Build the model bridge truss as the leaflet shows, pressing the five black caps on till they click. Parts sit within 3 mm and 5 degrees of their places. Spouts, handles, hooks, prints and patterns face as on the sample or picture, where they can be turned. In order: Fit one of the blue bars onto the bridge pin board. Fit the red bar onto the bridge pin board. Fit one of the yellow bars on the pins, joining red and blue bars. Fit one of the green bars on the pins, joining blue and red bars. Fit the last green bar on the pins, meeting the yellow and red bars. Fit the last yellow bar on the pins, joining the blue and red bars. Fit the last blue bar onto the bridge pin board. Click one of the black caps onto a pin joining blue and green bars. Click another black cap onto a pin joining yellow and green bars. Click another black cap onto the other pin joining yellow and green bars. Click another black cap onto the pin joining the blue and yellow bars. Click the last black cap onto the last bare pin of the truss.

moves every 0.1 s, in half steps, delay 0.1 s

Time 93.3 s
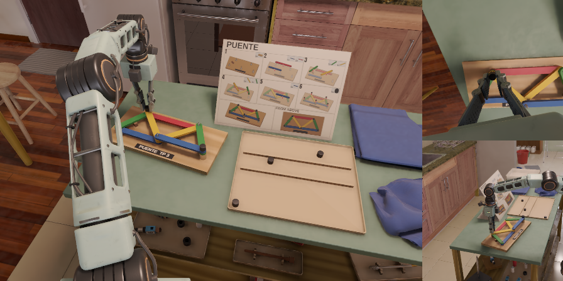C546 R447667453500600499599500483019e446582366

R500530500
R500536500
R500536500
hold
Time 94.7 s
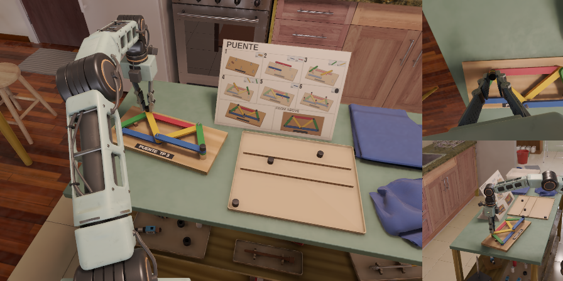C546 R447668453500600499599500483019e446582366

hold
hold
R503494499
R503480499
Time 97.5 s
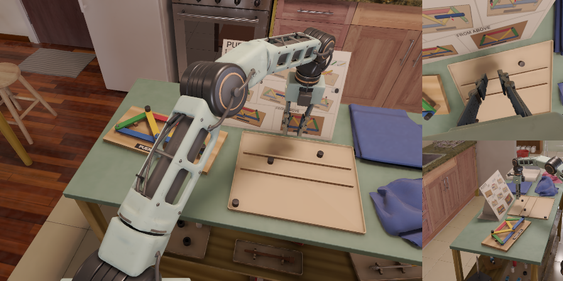C546 R566662417500600500599500483031e506580356

R591524474
R570536481
R542536489
R520528496
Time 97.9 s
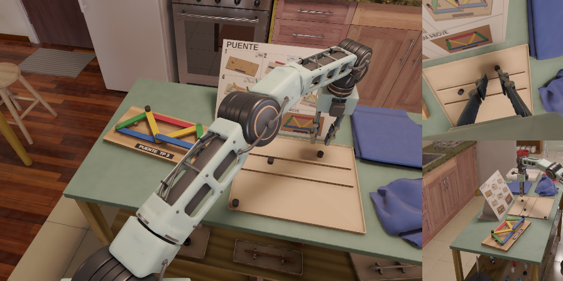C546 R588667411500600500599500483031e521595354

R504514499
hold
hold
hold
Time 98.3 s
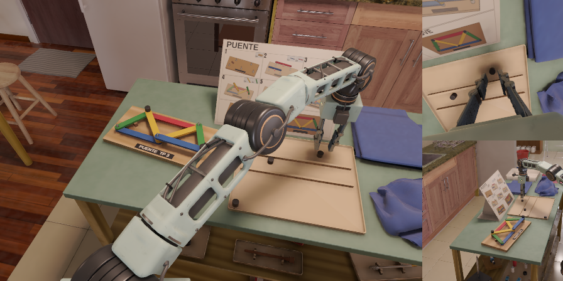C546 R590671410500600500599500483031e523598353

hold
R499510502501500498500
R499520502
R501528503
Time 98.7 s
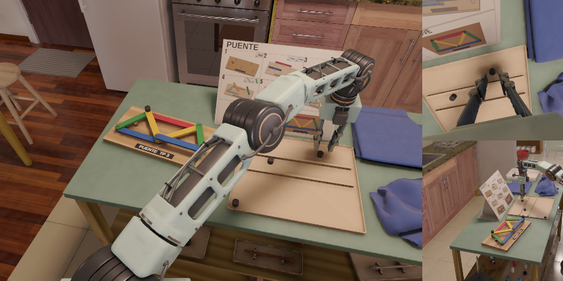C546 R590672410501600500599499483031e522597354

R502532501
R502530501
R500524500
R500512500
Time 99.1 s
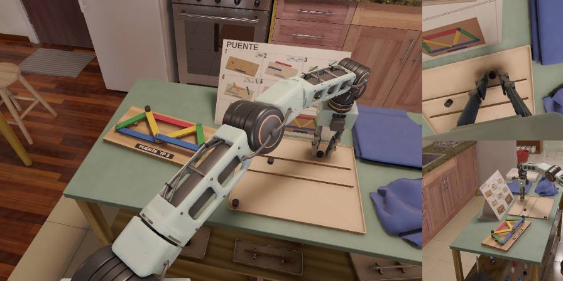C546 R590678410501600500599499483031e522599354

hold
hold
R500500500502500501469
hold
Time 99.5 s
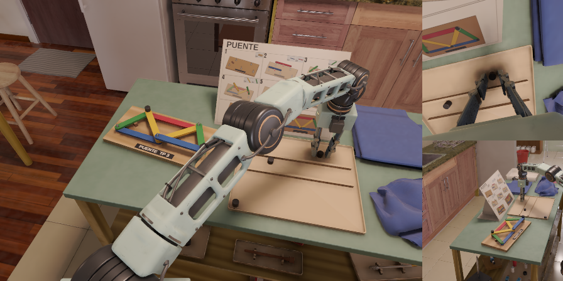C546 R590679410501600500599499483031e522599355

hold
hold
hold
hold
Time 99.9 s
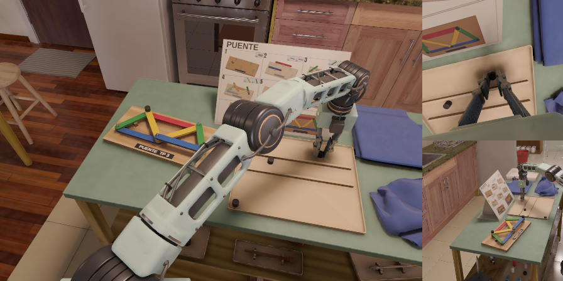C546 R590679410501600501599500483018e522599354

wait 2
R500486500
R498468499
R491440501
R480422504
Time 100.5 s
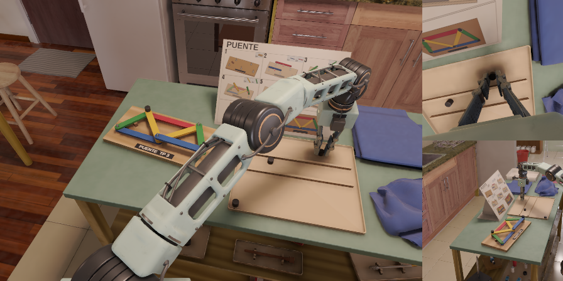C546 R590676410501600501599499483018e522597354

R454422510
R430436514498500499500e435430510
R408458522
R401480524
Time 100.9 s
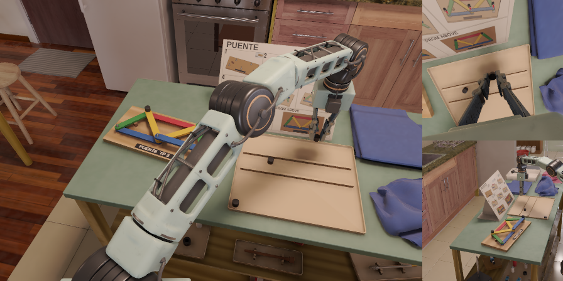C546 R583662412501600501599499483018e513585354

R397494524
R397498524
R397500524499500502500
R396502526
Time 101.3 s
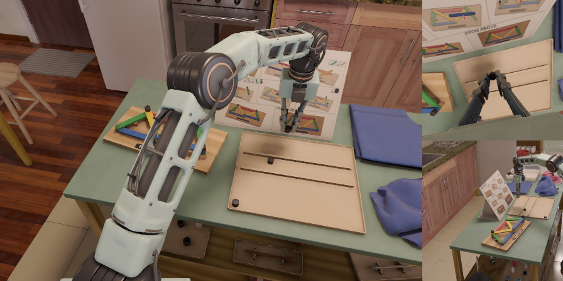C546 R559658418502600501599498483018e497572355

R396500526499500502500
R394500525
R399500525
R397500524497500501500e444490502
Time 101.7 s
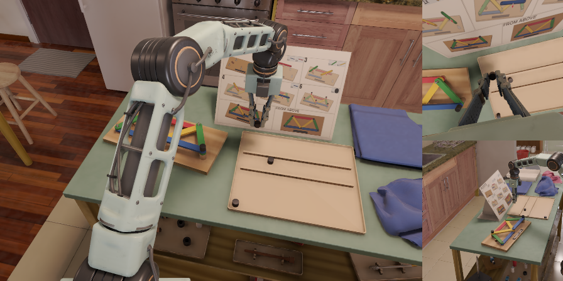C546 R536658423501600501599499483018e484566355

R399500525e446492503
R397502524499500502500e449492500
R397502524
R399506525499500502500
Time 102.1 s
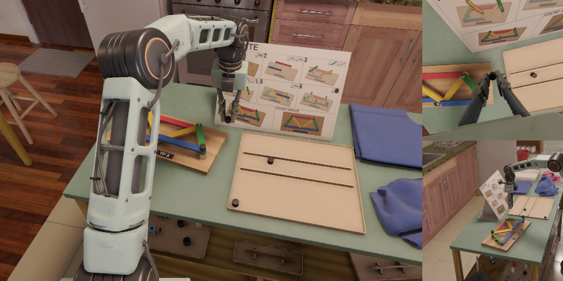C546 R516658428501600500599499483018e472563355

R417512521
R434518516
R461516508
R484514505
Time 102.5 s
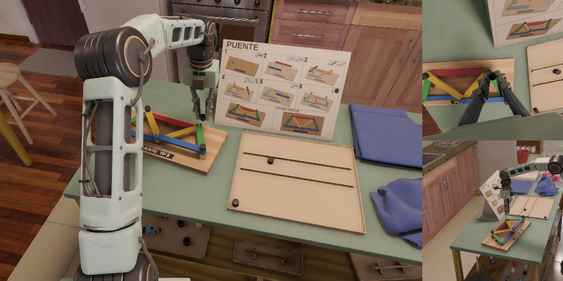C546 R496660433501600499599499483018e464564356

R497508501
hold
hold
R500500500
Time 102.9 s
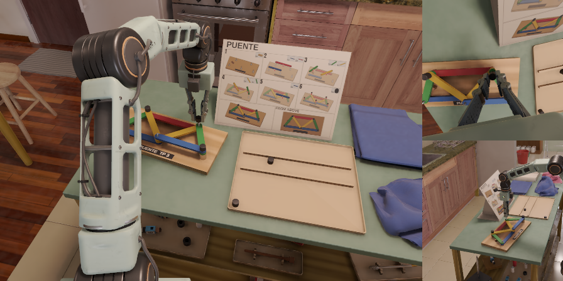C546 R492662434500600499599500483018e463564356

hold
R500504500
R499510502
R499514502
R502516501
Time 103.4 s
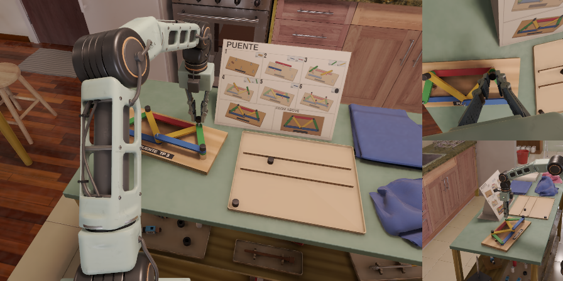C546 R492663434500600499599500483018e463565356

R502516501
R500516500
R500518500
R500520500
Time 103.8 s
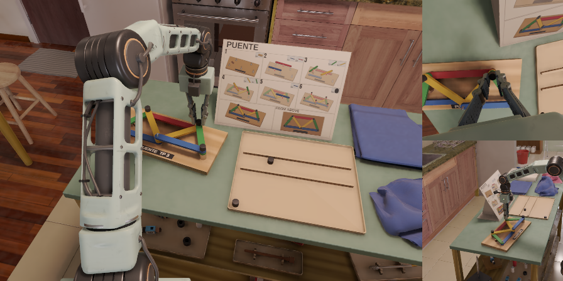C546 R492667434500600499599500483018e463566357

R500526500
R500532500
R500534500
hold
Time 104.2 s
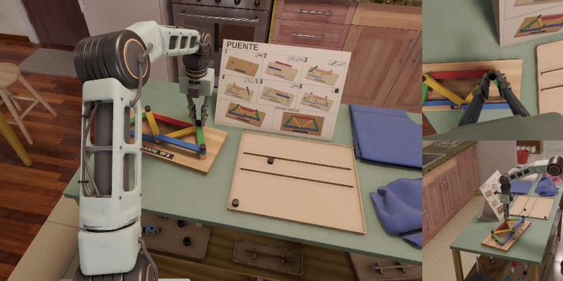C546 R492667434500600500599500483018e463566358

hold
R499524502
R499514502
R500506500
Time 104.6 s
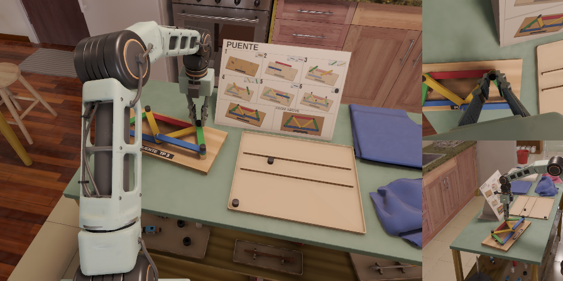C546 R492667434500600500599500483018e463566358

R500498500
R500496500
hold
hold
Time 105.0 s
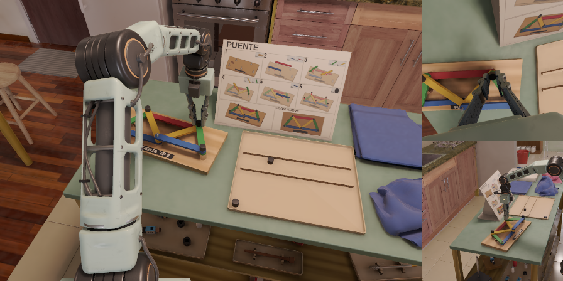C546 R492667434500600500599500483018e463566357

R500500500
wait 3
R500500500500500500513
hold
hold
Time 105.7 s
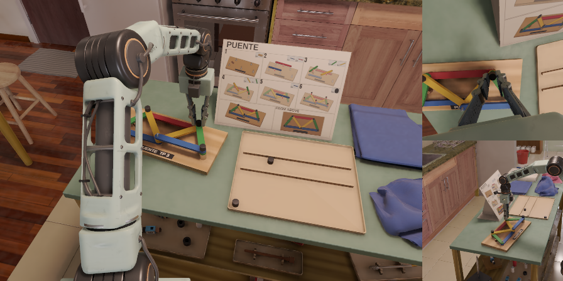C546 R492667434500600500599500483024e463566357

hold
R500494500
R500478500
R515466492
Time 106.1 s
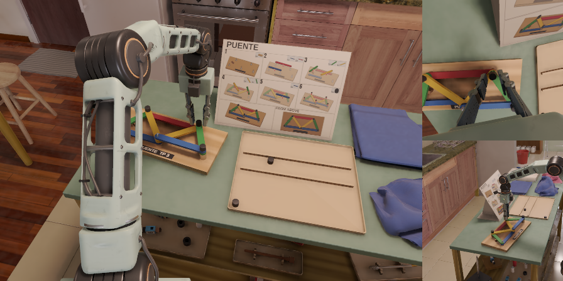C546 R492666434500600500599500483031e463566357

R546466476
R575478460
R590492452
R595500450
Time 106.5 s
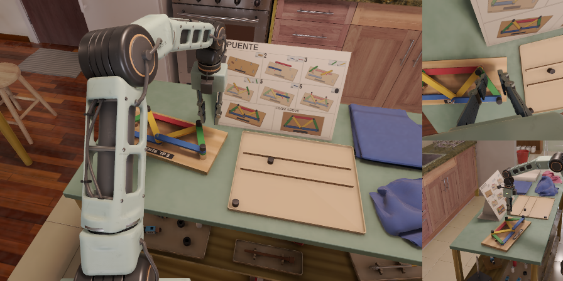C546 R504660428500600500599500483031e467562353

R600502447
R598504447
R598506447
R598508449
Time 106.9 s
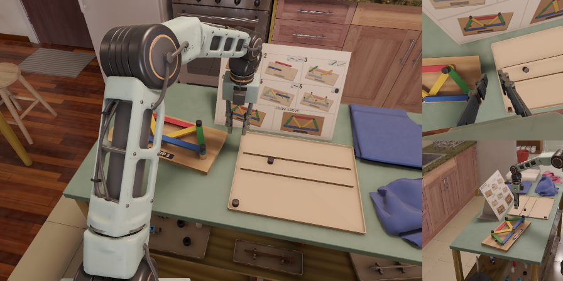C546 R523661418500600500599500483031e477559350

R595514450
R587524454
R570536462e533518507
R544538477
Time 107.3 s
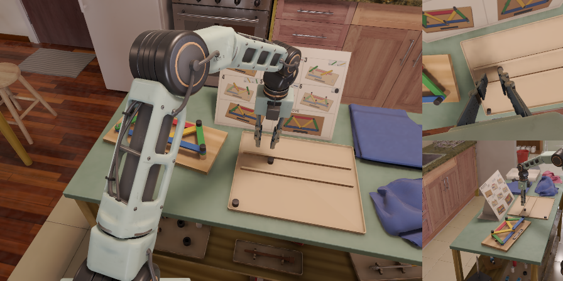C546 R545665405499600500599501483031e487560348

R520530490
R506518496
R500508500
hold
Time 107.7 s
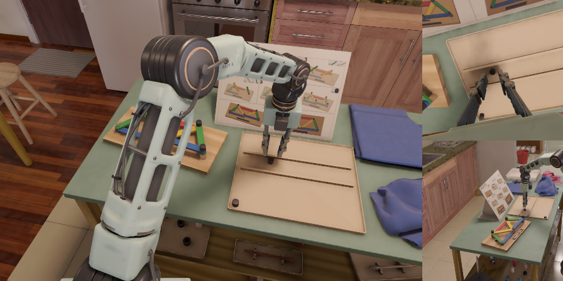C546 R549671403500600500599500483031e491563350

hold
hold
R499508497
R499520497
R499528497
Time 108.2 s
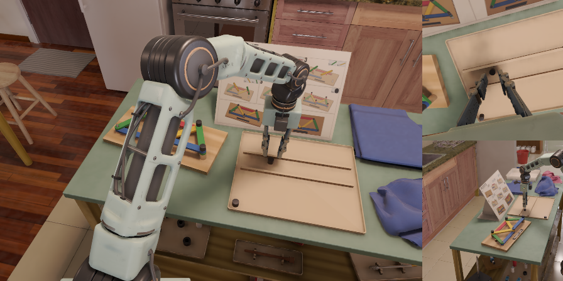C546 R549672403500600500599500483031e490563350

R501532498
R501530498
R500522500
R500512500
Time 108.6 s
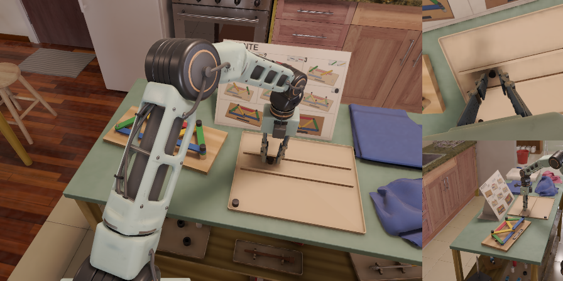C546 R549677403500600500599500483031e492565352

hold
hold
R500498500500500500469
hold
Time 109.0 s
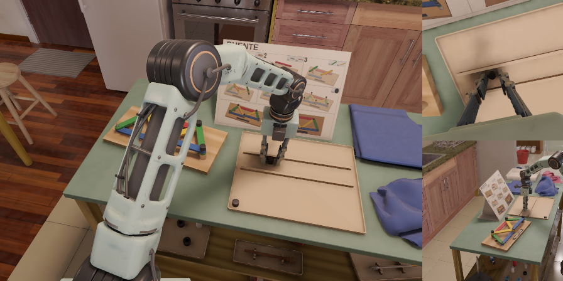C546 R549680403500600500599500483031e492566352

R500500500
hold
hold
hold
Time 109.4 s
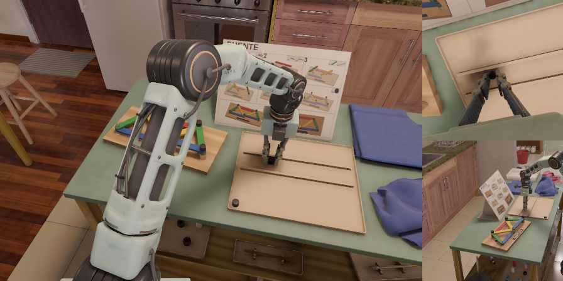C546 R549679403500600500599500483019e492566352

hold
hold
R500486500
R497468501
R493438502
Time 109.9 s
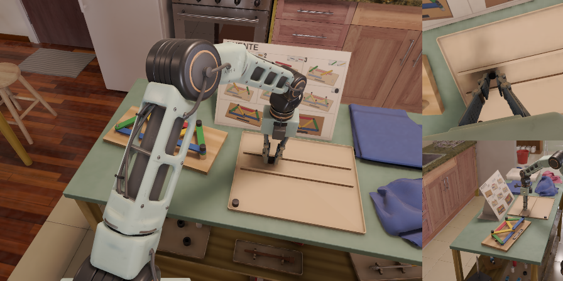C546 R549679403500600500599500483018e492566352

R484418503
R462418506
R442430510499506502500
R430454512499520502500
